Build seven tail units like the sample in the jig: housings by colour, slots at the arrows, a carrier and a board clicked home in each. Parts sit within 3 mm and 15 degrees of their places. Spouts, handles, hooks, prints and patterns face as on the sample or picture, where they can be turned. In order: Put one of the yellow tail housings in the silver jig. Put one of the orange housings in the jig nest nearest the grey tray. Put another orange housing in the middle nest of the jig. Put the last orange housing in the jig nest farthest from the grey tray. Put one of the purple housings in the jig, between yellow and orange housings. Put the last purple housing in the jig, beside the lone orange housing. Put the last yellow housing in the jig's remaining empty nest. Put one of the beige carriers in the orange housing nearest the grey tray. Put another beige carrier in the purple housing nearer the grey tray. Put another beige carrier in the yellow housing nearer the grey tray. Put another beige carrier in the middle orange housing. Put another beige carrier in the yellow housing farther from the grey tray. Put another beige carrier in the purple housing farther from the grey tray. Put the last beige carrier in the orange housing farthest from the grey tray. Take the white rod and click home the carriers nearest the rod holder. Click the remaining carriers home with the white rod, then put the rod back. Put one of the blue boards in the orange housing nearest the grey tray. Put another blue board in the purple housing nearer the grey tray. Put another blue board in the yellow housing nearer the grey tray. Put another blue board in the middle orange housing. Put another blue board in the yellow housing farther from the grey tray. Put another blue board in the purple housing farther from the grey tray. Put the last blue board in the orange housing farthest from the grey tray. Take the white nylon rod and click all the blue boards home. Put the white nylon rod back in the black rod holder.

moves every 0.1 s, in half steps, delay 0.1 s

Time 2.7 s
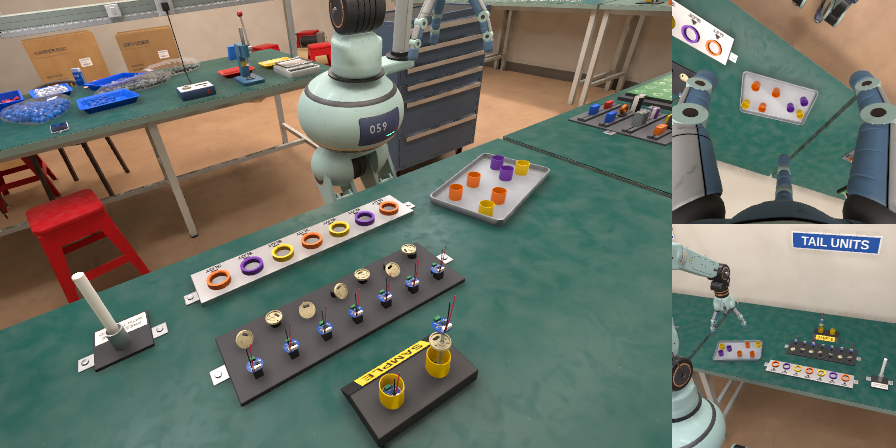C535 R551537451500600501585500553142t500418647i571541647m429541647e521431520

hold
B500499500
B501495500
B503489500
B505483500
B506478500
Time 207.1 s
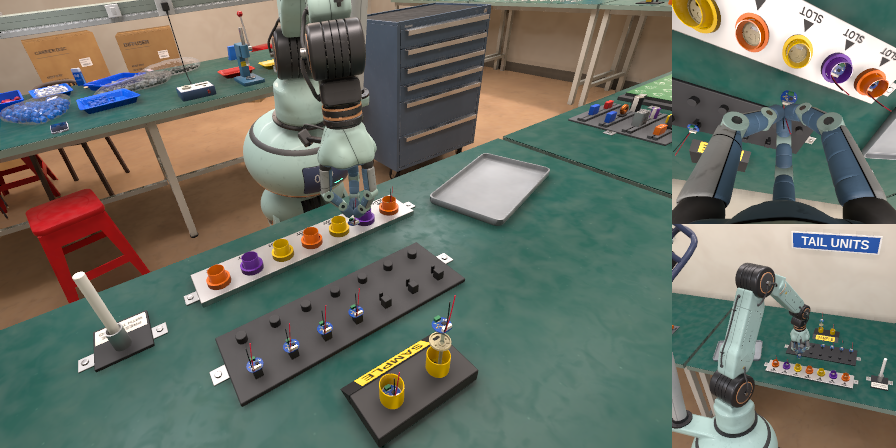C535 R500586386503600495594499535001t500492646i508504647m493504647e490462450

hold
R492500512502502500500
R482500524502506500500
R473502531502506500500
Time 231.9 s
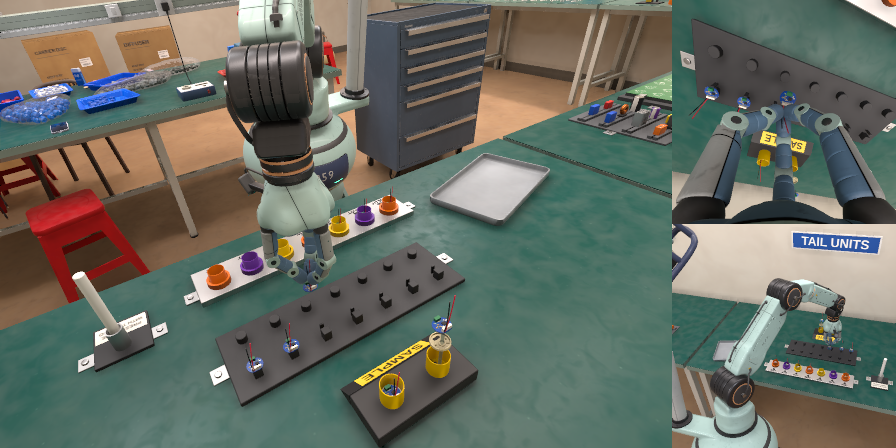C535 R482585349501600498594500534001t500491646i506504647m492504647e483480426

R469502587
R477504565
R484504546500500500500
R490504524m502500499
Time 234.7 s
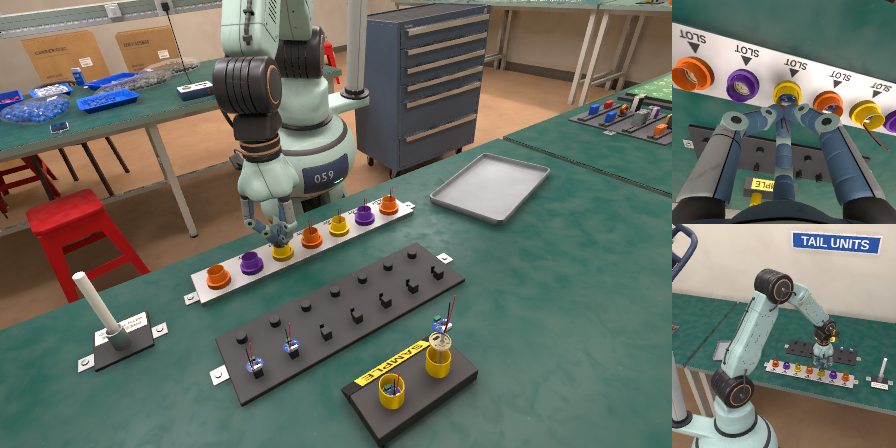C535 R467593381499600498597501524001t500491646i506504647m492504647e479467440

R500506500
hold
hold
R498496502491502495500
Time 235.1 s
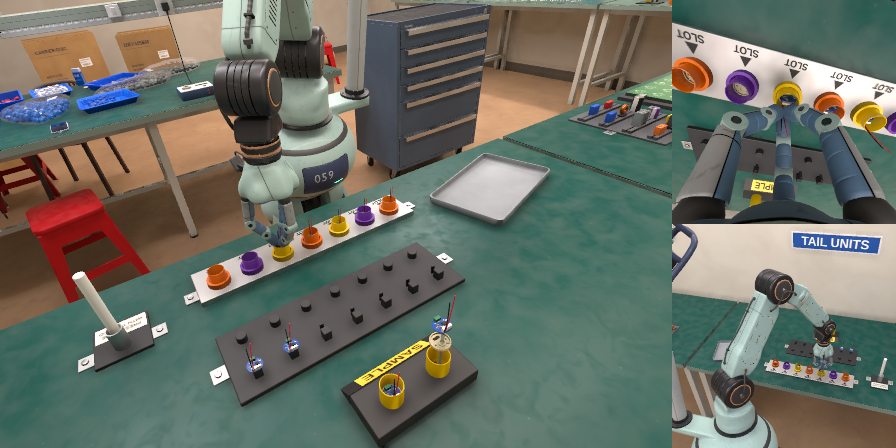C535 R467594381499600498597501524001t500491646i506504647m492504647e479467439

R499492504483504493500
R496492503487504496500
R498496500
hold
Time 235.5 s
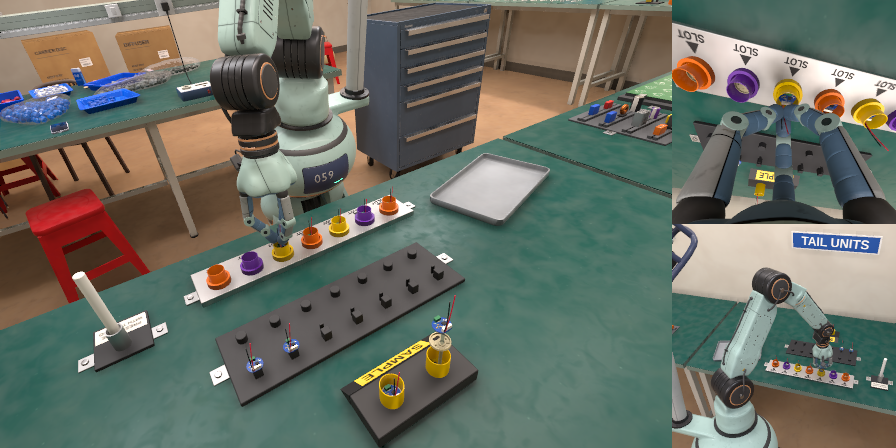C535 R467593381502600490598500522001t500491646i506504647m492504647e478465443

hold
R500500502
Ri499499499m502500499
R500502502
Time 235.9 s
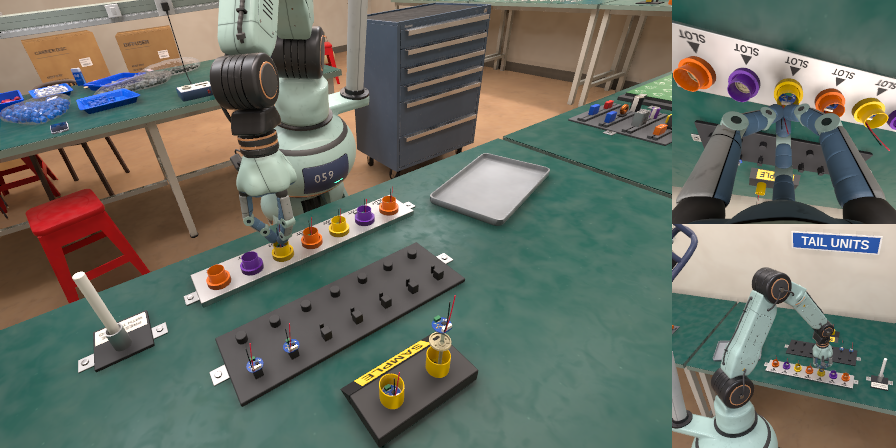C535 R467593381502600490598500522001t500491646i506504647m492504647e478465443

R500504502
R500504500
R500504500m502499499
R500504500i498500499
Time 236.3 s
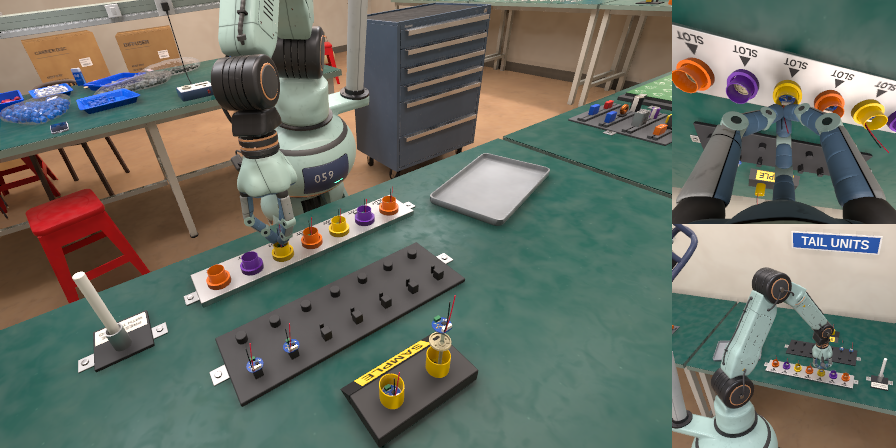C535 R467594382502600490598500522001t500491646i507503647m492504647e478465443

hold
hold
R500496500500512500500
R502494500502520502500
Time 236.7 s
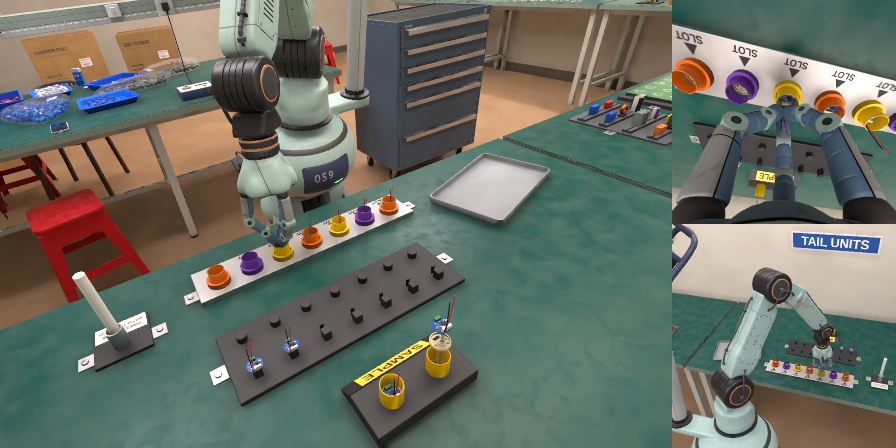C535 R467594381502600490598500522001t500491646i506504647m492504647e478465442

R502496500502516502500
hold
hold
hold
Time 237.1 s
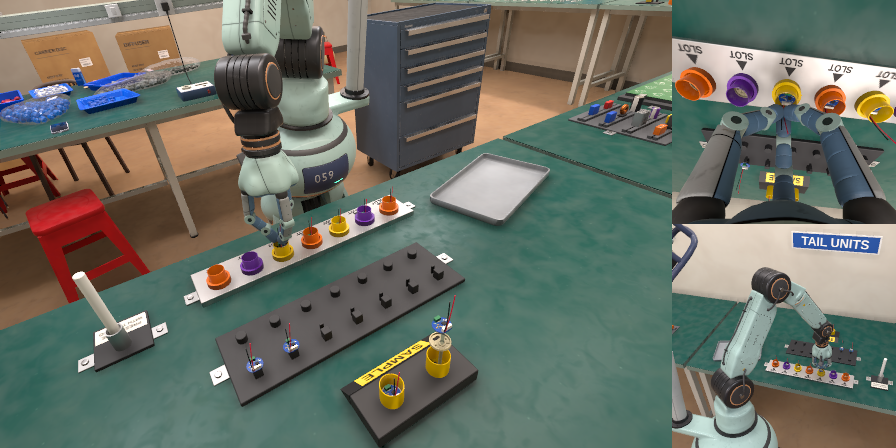C535 R467593381500600491599501511001t500491646i507504647m492504647e479465443

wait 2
R498502500
R498504500
R500506500
hold
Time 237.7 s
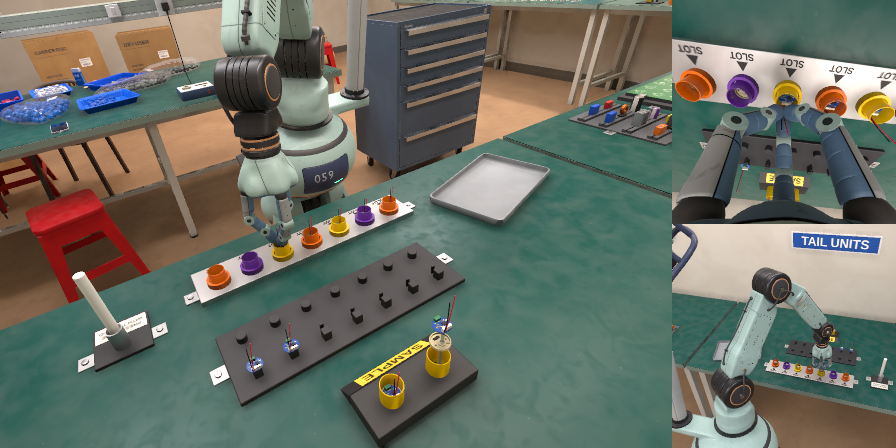C535 R467594381500600491599501511001t500491646i507504647m492504647e478465442

hold
hold
R500496500497500496500
R498492500495502495500
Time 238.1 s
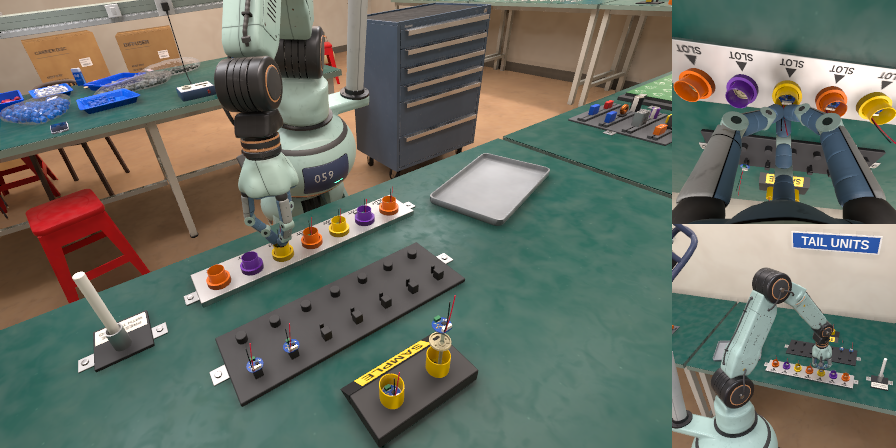C535 R467594381500600491599501511001t500491646i507504647m492504647e478465442

R498494500495502497500i498499499
R500498500498500498500
hold
hold
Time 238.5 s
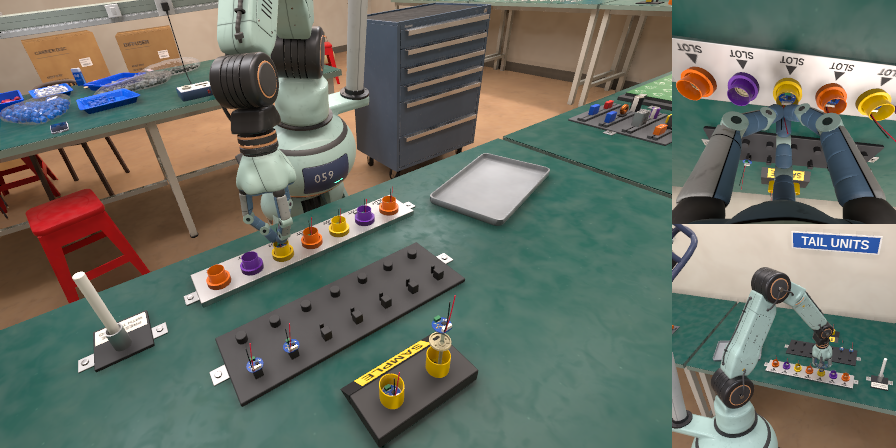C535 R467593381503599488599499511001t500491646i507504647m492504647e478464443

R500502502
R498502502
R498502502
R500504500
R500506500
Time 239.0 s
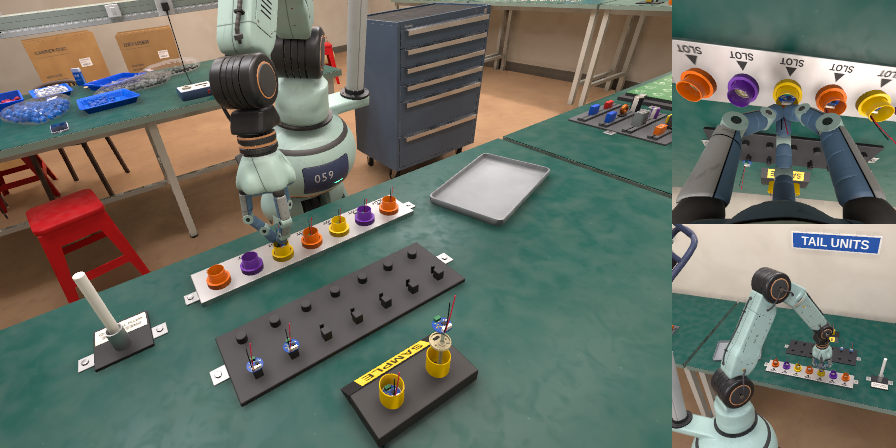C535 R467593382503599488599499511001t500491646i507504647m492504647e478465443

hold
R500502500
hold
hold
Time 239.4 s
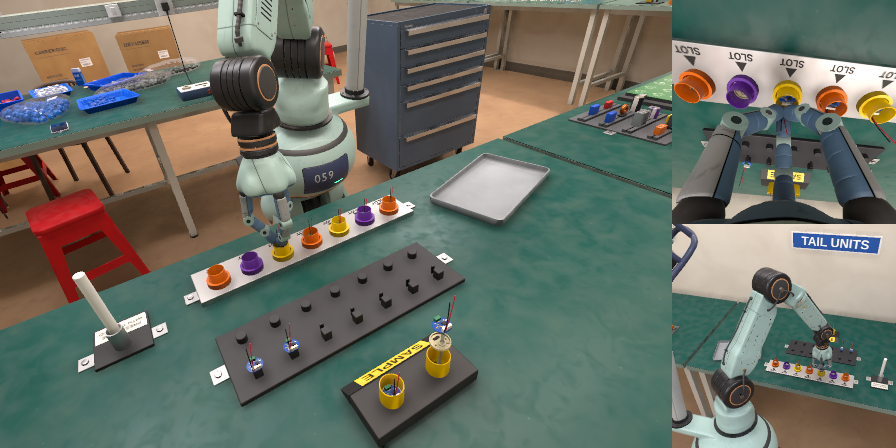C535 R467594382503599488599499511001t500491646i506504647m492504647e478465443

R500498500502502502500
R502494500503504504500
hold
R500498500
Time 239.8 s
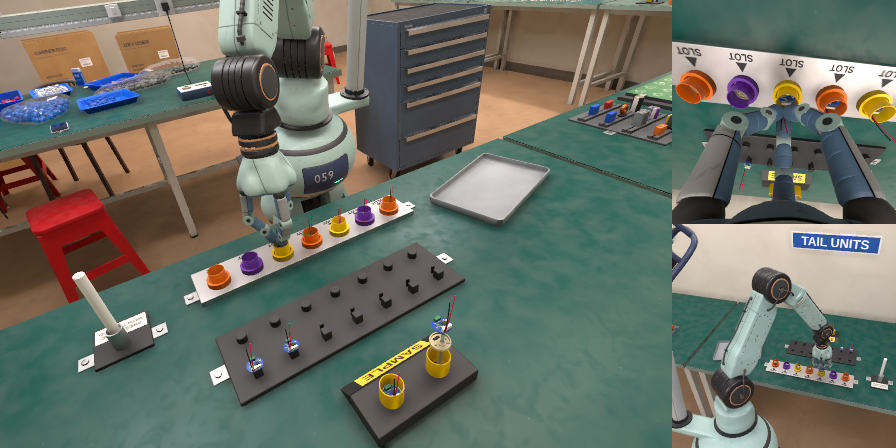C535 R467593382501599489600500509001t500491646i506504647m492504647e478465443

hold
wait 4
R500502500
R502504500
R502506500
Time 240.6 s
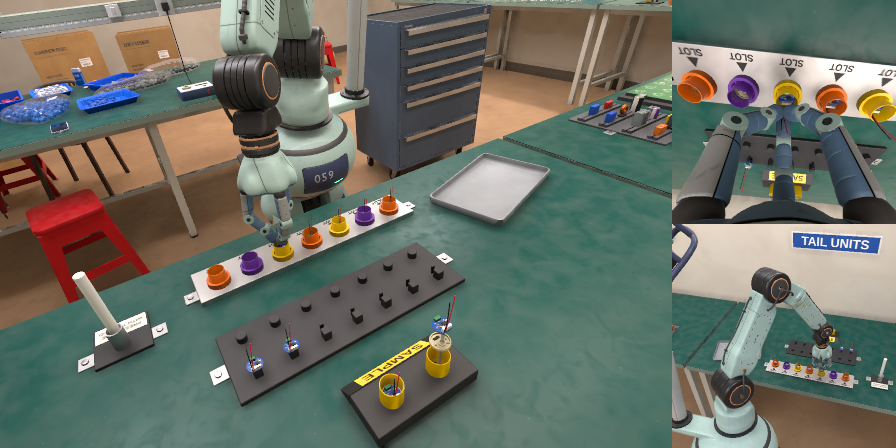C535 R467594382501599489600500509001t500491646i506504647m492504647e478465443

R500504500
hold
hold
Ri499500500m501500500
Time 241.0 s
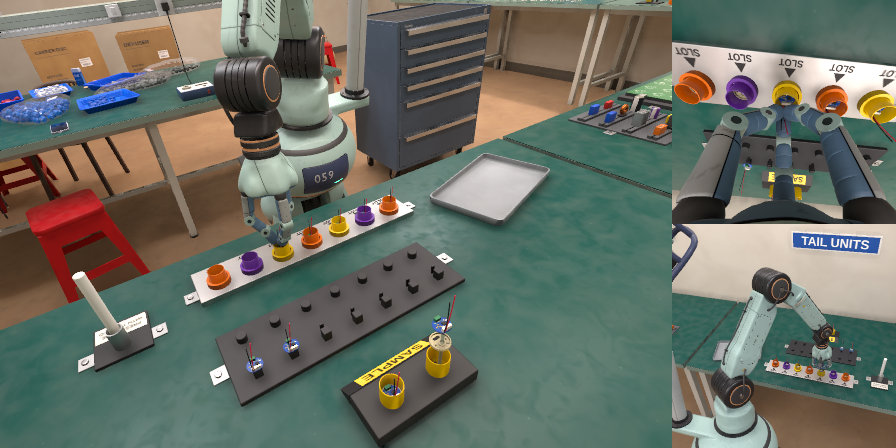C535 R467594382501599489600500509001t500491646i506504647m492504647e478465443

Ri499500500m501500500
Rt500498500i502501500m498501500
Rt500495500i504502500m496502500
Rt500494500i507504499m495503499
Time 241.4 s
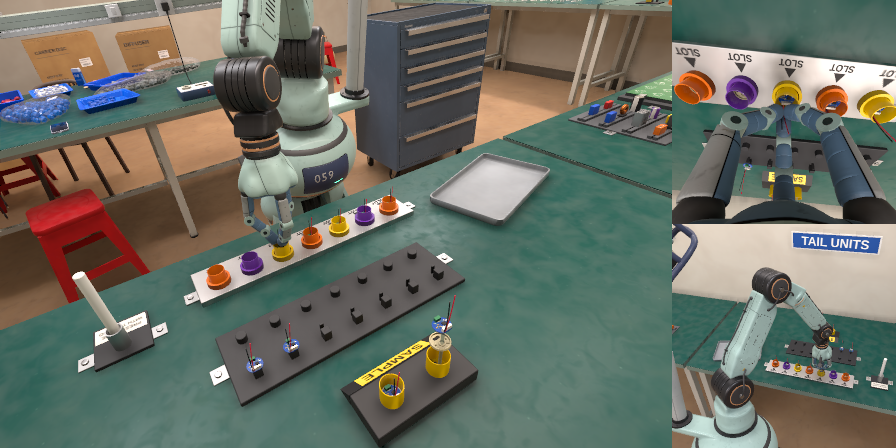C535 R467594382501599489600500509003t500490646i507504647m491505647e478465443

Rt500496500i505503500
Rm498502500
hold
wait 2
R500490500
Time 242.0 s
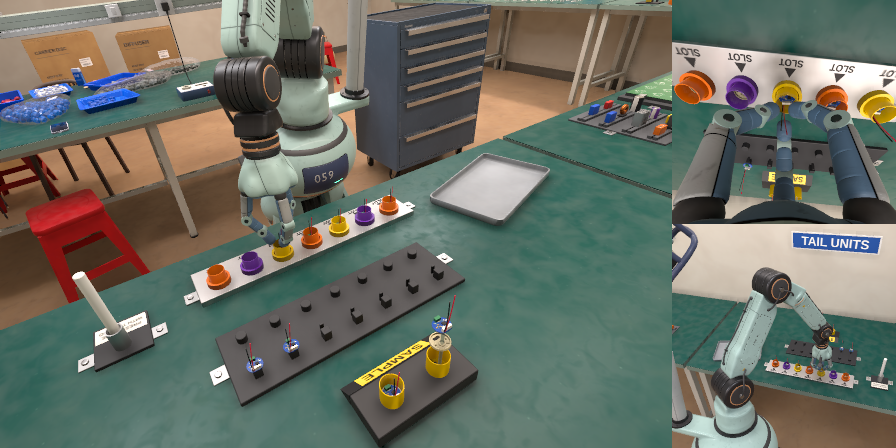C535 R467594382501599489600500509013t500485646i513507647m487508647e478465443

R500474500
R500456498502500500500t500499500i501501500m499500500
R503442491
R505448471502496502500
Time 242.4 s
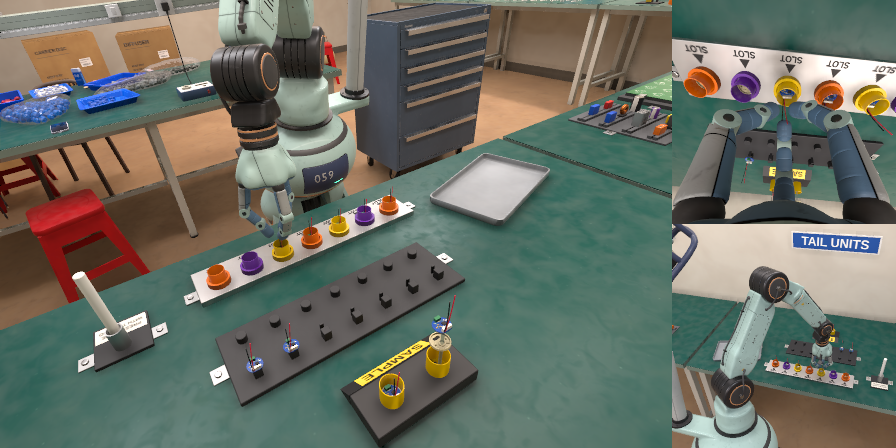C535 R467589381501599490600500509014t500485646i513507647m487508647e479463446

R510470443502492502500
R517486412504488501500
R521490389506486501500
R523490376506486501500
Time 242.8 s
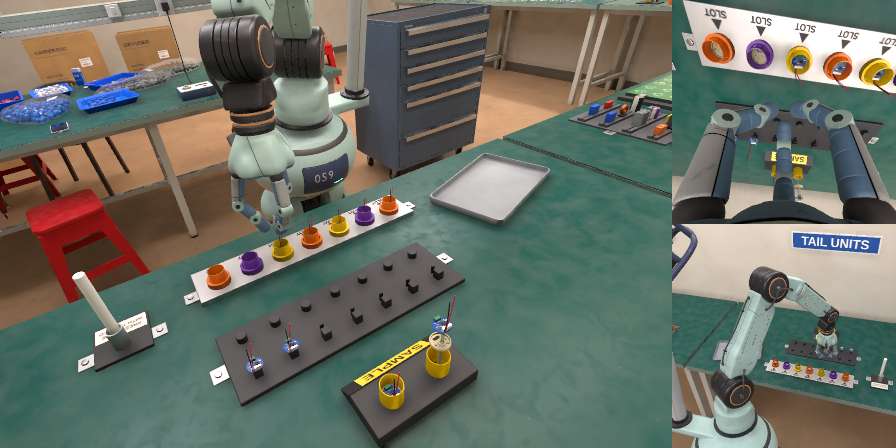C535 R469581370501600492599501514015t500484646i514508647m486508647e479465443

R524488372504486501500
R523488376504484501500
R521488389504484499500
R515490410502486500500
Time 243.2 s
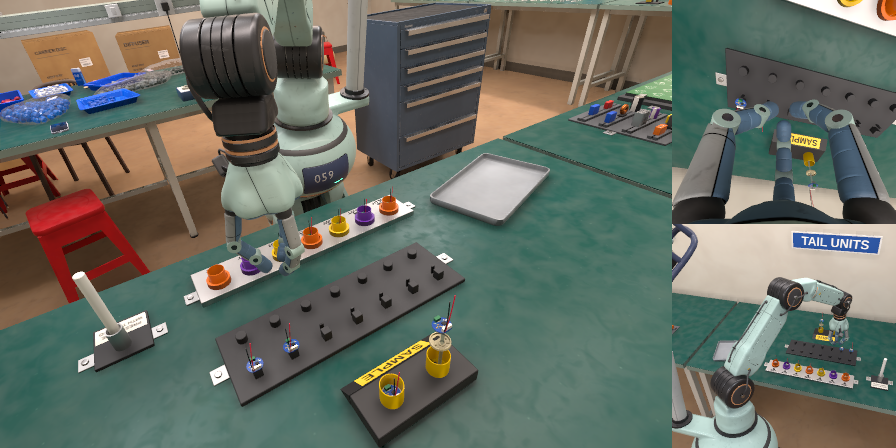C535 R474578343500600498597501525015t500484646i514508647m486508647e479482424

R511494433502488500500
R509498458
R505500481498498500500
hold
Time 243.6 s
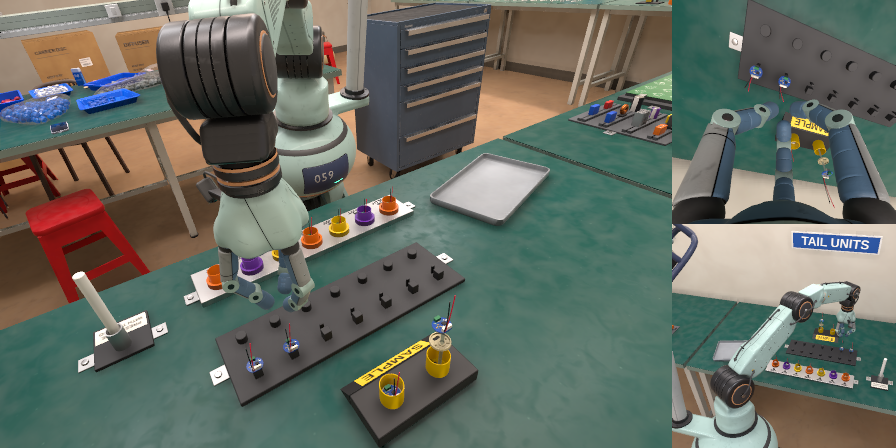C535 R477577328500600501594500533015t500484646i514508647m486508647e479499413

hold
hold
R498540500
R498576502
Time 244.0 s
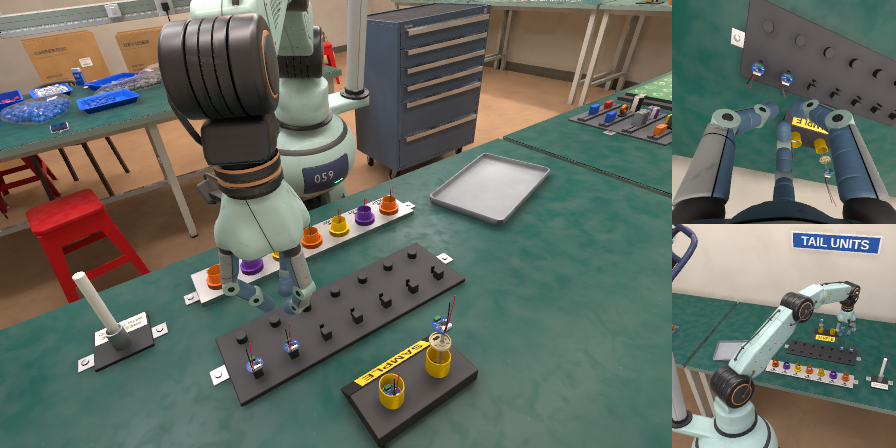C535 R477577327500600500594500533015t500484646i514508647m486508647e479499413

R498572500
R498544498
R498530498
R498522498
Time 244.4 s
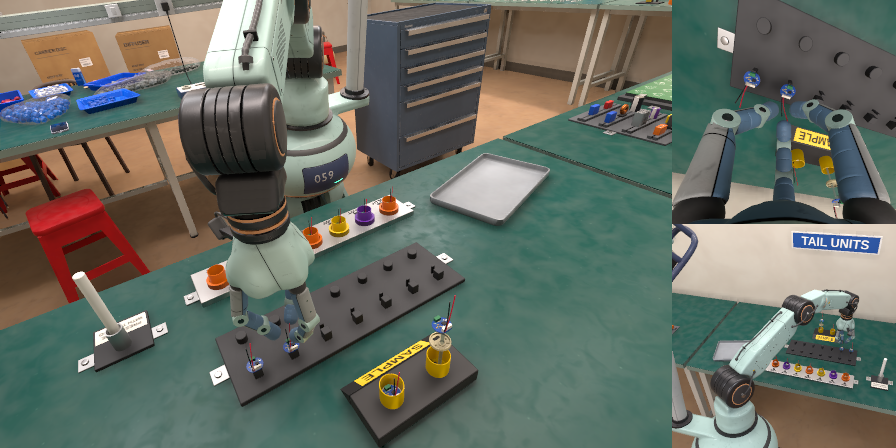C535 R477590328500600500594500533015t500484646i514508647m486508647e479504411

R500514498
R500508500
R500504500
hold
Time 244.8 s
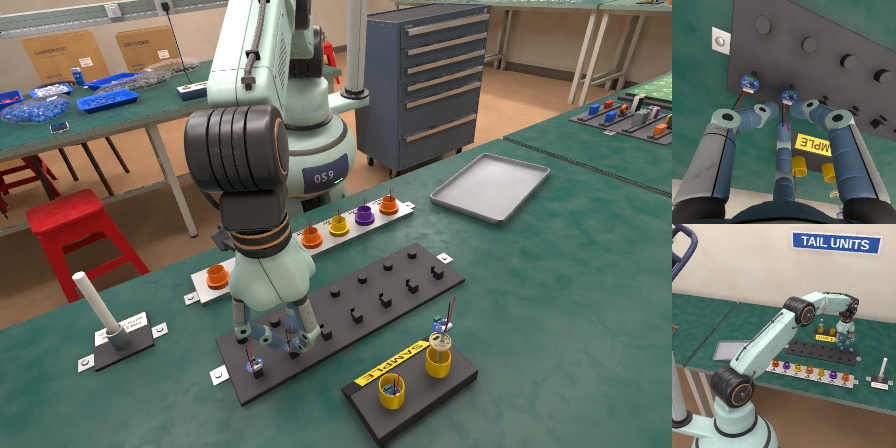C535 R476594327500600500594500533015t500484646i514508647m486508647e479505410

Rt500504500i496497500m505498500
hold
Rt500504500i496497500m505497500
Rt500504500i495497500m505497500
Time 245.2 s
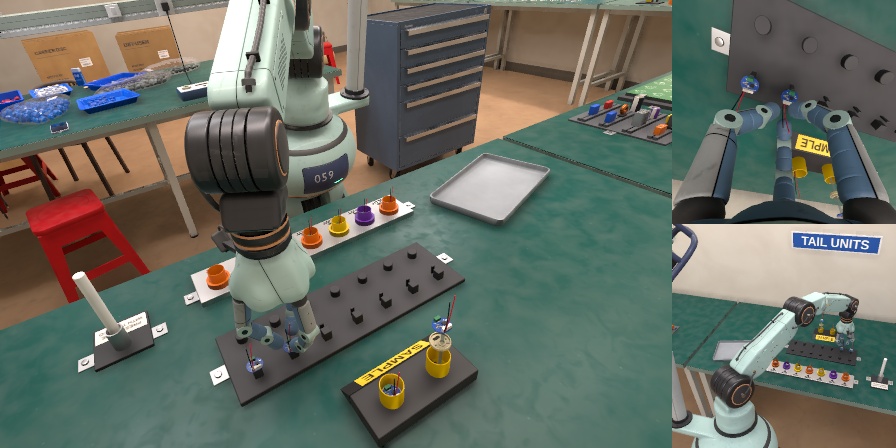C535 R476594327500600500594500533010t500487646i511506647m489507647e479506410

Rt500504500i495498500m505497500
Rt500504501i495497500m505497500
Rt500505500i499500499m501499499
Rt500500499i497499498m502499498
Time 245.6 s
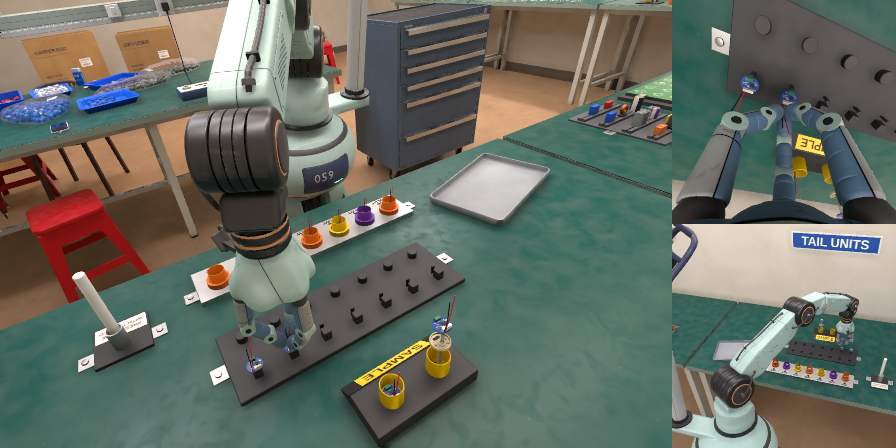C535 R476594327500600500594500533001t500491647i508504648m493504648e479505410

hold
hold
Ri498499499
R500498500t500501500
